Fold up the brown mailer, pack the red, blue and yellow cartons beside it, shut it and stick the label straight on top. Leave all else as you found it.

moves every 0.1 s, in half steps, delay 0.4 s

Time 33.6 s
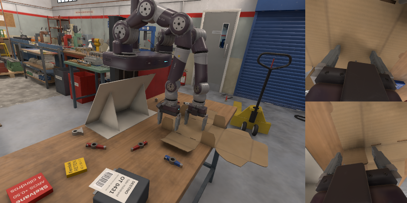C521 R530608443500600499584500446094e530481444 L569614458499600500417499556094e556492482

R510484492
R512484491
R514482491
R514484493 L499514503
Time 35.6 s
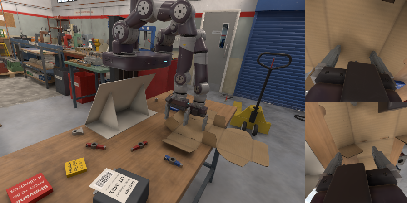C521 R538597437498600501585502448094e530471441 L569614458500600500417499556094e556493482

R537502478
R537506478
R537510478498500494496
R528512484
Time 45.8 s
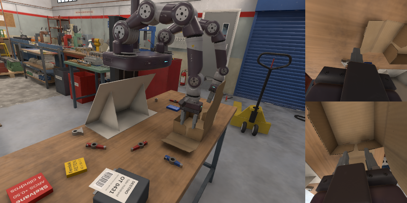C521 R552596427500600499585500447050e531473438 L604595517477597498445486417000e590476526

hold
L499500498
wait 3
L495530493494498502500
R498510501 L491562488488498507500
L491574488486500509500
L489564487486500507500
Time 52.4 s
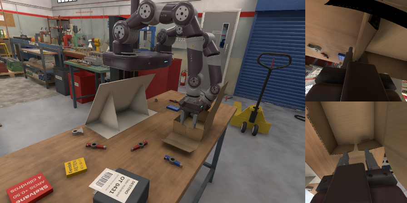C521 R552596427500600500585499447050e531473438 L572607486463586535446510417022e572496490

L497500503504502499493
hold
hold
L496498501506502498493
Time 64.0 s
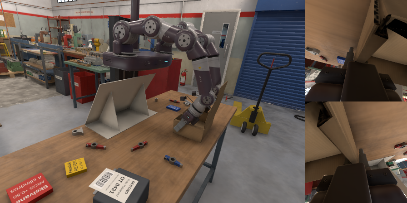C521 R540607436453586519447490416019e537497439 L572610486465588533446511416018e572498490

hold
R497502497
R496506495497498503500
R496508495
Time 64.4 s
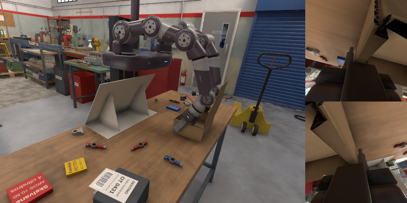C521 R540607436453586519447490416016e537497439 L572610486465588533446511416018e572498490

R495510498
R495514498
R494518496
R494522496497500503507
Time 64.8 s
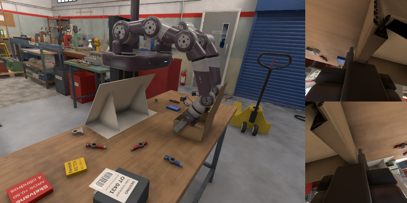C521 R540608435453586519447490416016e537498439 L572610486466588534446511416018e572498490

R494524496
R492526496498500507500
R492526496
R491524499502502510507
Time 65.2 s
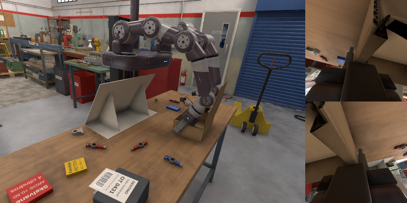C521 R540609435454587518447490416017e536499439 L572610486465588534446511416018e572498490

hold
hold
R494508500499498504520 L497500503502498499520
R500494500498494494500 L499492498494498494500
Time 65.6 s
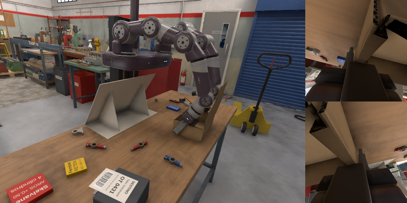C521 R541610435456588517447490416018e536499439 L572610486465588534446511416018e572499490

R504462501498494482500 L505464492482500485500
R510434498496496472500 L509432490475502479500
R506424500494498470500 L504424494475502479500
R506428498492500473500 L505430496478502480500
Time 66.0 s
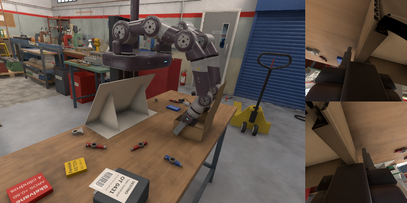C521 R541610434459590514449490415037e537496440 L573610486468589531447510416038e571496490

R509434495493500475500 L509436495481502481500
R502440489492502477508 L506442500483500483511
R459456470489522487500 L482470538489504487500
R414474450487542498508 L458498577493508492517
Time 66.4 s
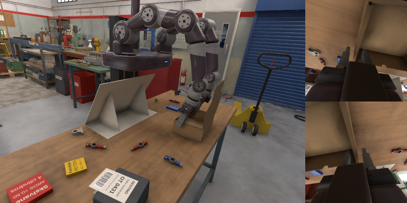C521 R543597434478597509449496414037e534479440 L574597484481597515447503415038e569478493

R395482440484550502500e453474451 L446508592495508493500
R395484440484550502508 L446508592495508493511
R395486440485550501500 L447510594495508493500
R391484439483552500508 L443512597495508493500
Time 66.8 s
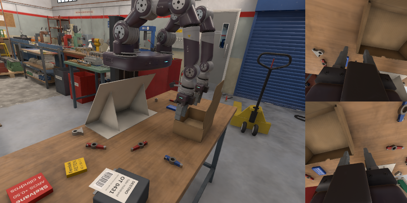C521 R535586427492600502436496423054e524462436 L571588492494600504445499417060e564463500

R391482439483554500500 L460508565
R392482435482554498508 L482504528
R397484433482552498500
R397484433482552498508 L498500501502500499500
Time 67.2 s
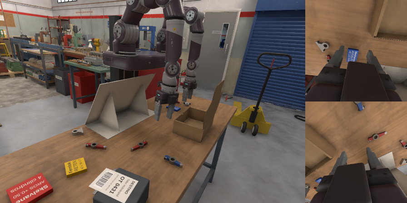C521 R513583414492600494412490453070e506458429 L560590511499600499439499420071e552464519

R393482434482552496500
R395482438483552493508 L499500503
R400482440483548493500
R410484445485542495500
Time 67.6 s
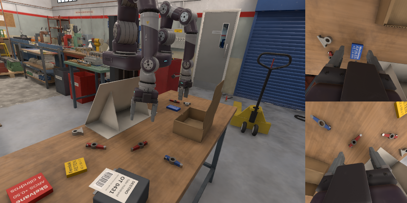C521 R489579400492599486401491493086e485456429 L558591514500600500439500421071e551464521

R437486461490530497500
R465492479494518500500
R483496489
R495496498498502501500
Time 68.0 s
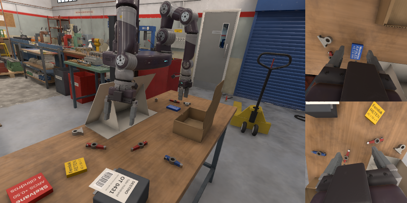C521 R470576388492597478403498525094e473456429 L558591514500600500439500421071e551464521

hold
R498498501
hold
hold
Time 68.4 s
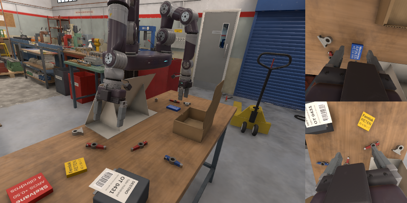C521 R463575384491597476407500536094e467457428 L558591514500600500439500421071e551464520

hold
hold
hold
L499500504
hold
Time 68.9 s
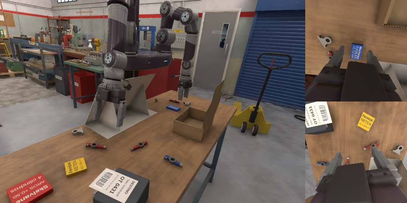C521 R463575384491597476407500536094e467456428 L558591514500600500439500421071e551464520

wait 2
R470514458500510500500 L513498512
R440530415500518500500 L522496520
R429540398500520500500 L515498512
R429538396500520500500
R425536397498520501500 L499500503
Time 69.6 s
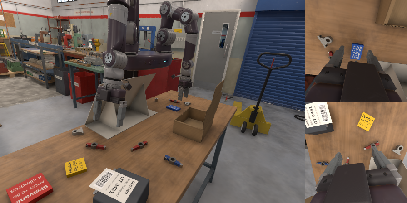C521 R462575383490597476407500537094e466458424 L558591515500600500439500421071e552464522

R426534401496520501500
R433528409496520501500
R444524420498516501500
R461516444498510501500
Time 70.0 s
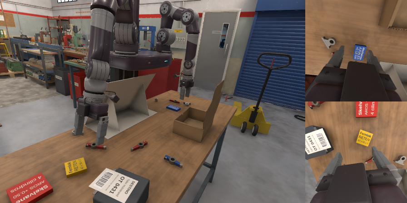C521 R446584361487597479414500551094e457468404 L561591517500600500439500421071e553464523

R476508468496506501500
R489500487
R497498499
hold
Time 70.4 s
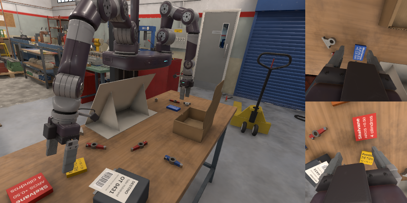C521 R433591342485597481421500562094e451482396 L561591517500600500439500421071e553464523

hold
hold
B496498501
B485492503
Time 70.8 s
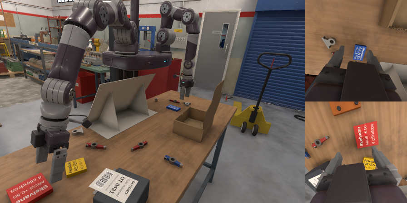C521 R431592340484597480422500563094e450484396 L561591517500600500439500421071e554464523

B473486506
L489496506500500500500 B467483507
L491496503 B470484506
L500498500 B482490503
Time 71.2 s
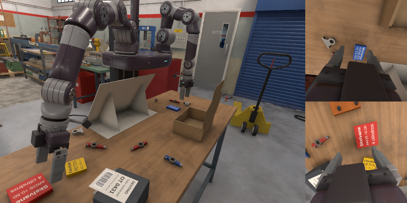C521 R430592340484596480422500563094e447484397 L560591517500600500439500421071e550464524

hold
hold
hold
hold
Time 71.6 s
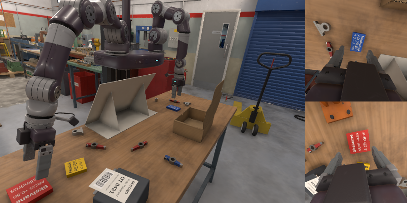C521 R417592341485597479421501562094e436484398 L544590521501600500441500420071e537464527

hold
hold
hold
hold
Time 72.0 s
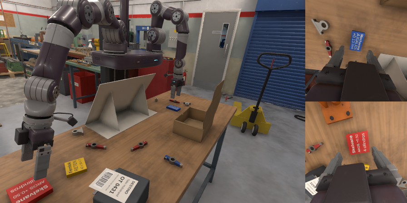C521 R420592341484596479421500561094e437483398 L546591521499600500441500419071e538464527

hold
R501500502 L501504502
R495516498504500505500 L498524501
R494534494509500512500 L498548501
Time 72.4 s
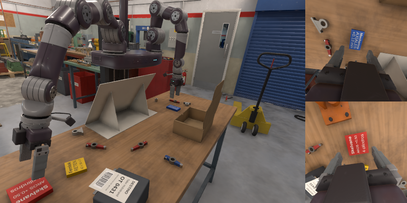C521 R418592341484597479421501562094e436484398 L545590521500600500441500420071e538464527

R494542489510500516500e510536492 L498562501e525558480
R493552488512500517500 L500574500
R493558488515500518500 L499580498
R494546494509500512500e514598514 L499558503
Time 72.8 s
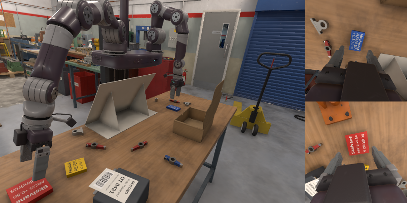C521 R418595341482597482421497561094e438489397 L545595521500600500441500419071e539470526

R494528502 L499530503e532530476
R491512510 Le528512477
R487504511 L499502503
R490504508490500491500
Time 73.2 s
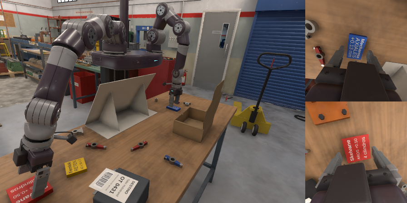C521 R417605338471595490422483561094e440503395 L545609521499600501441500420071e543482522

R496510506484500480500
R498512505484500478500
R499510503486500484500
R499506503493500492500
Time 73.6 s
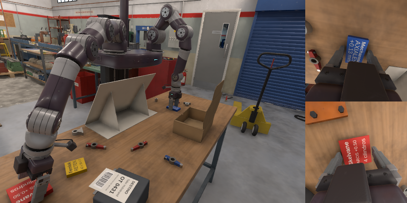C521 R415609339470595491423481560094e440510397 L545613521500600500441500419071e547486519

hold
hold
R501496502500500500486 L499500503500500500473
hold
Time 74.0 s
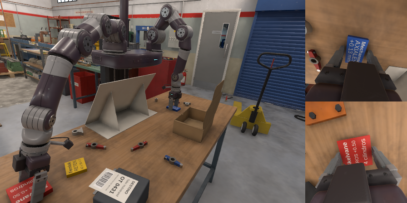C521 R414612339483597480421499562094e434506398 L544613521500600500441500419071e547486519

R501498502 Le507500495
L501500502
hold
hold
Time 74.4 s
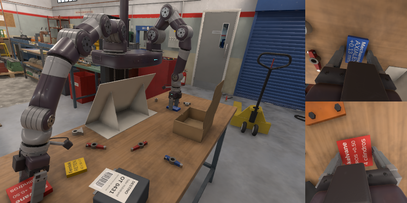C521 R414613339484597480421500562091e434506398 L545613521500600500441500419069e547486519

hold
R499452503 L501454502
R505414507500498500500 L508414499
R540426534502488499500 L541422483500498500500
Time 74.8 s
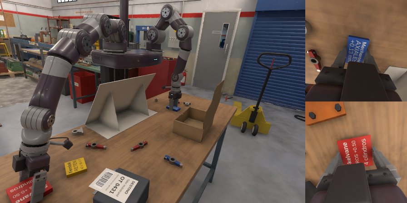C521 R414613339484597480421500562091e434506398 L544613521500600500441500420054e548486518

R579460565504474499500 L579448465500496500500
R598480577506468500500 L599462456500494500500
R602484578508468499500 L602464453500494500500
R601486579508468497500 L599462451500494500500
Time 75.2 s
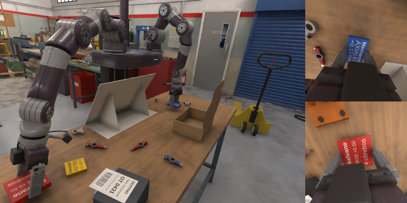C521 R415604339484597479421500561091e434496397 L545604520500600500441500419054e547477520

R599486579506468498500 L598462452499494498500
R597484582506468498500 L598460454499494498500
R597484582506468498500 L591464459497494499500
R601486580503468497500 L557476475
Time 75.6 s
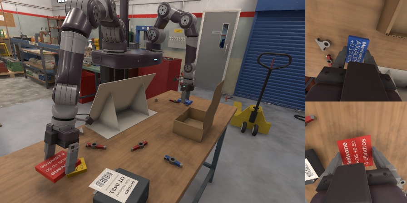C521 R434598354488597480410498543091e444482400 L564594511500600500444500417054e551469520

R599486579503468497500 L517492494
R595486581503468497500 L501498502499500498500
R594486579503468497500
R596486578503468497500
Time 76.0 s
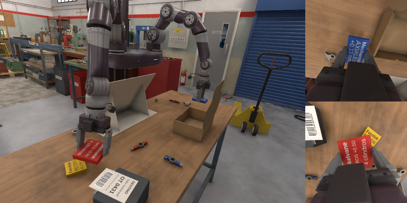C521 R456595370494598481402498520091e457475409 L586586500500600500448500415054e557468518

R598486577503468497500
R598486577501466497500
R596486578501466497500
R596486578501468496500
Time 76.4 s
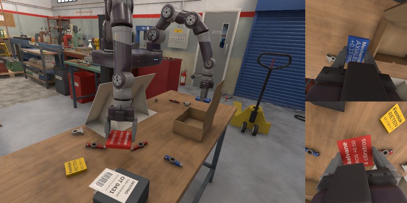C521 R480592388500598482400499493091e472470424 L588586499500600500448500415054e557468518

R598486577501468496500
R597486575501468496500
R598486577501466497500
R598486577499466496500
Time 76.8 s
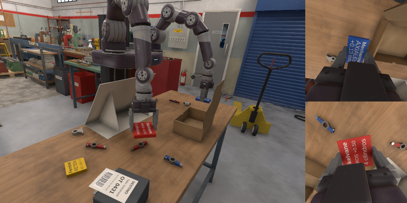C521 R502589404505598483405500469091e484468436 L588586499500600500448500415054e557468518

R597488575499468496500
R597490575499468496500
R596494578499466496500
R596500578498466494500
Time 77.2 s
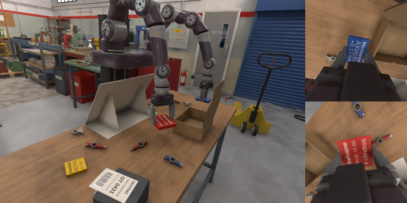C521 R524587421511598484415500447091e496467447 L588586500500600500448500415054e557468518

R595504576498468494500
R590504572497470497500
R576504562497474497500
R552502545499482496500
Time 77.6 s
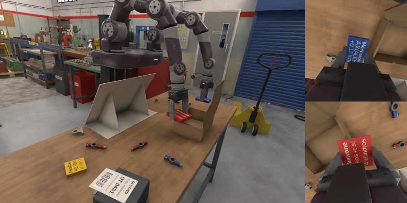C521 R543586435515598485428500430091e504467454 L588586500500600500448500415054e557468518

R528498526499490496500
R510496511
hold
R497498499 L497496499
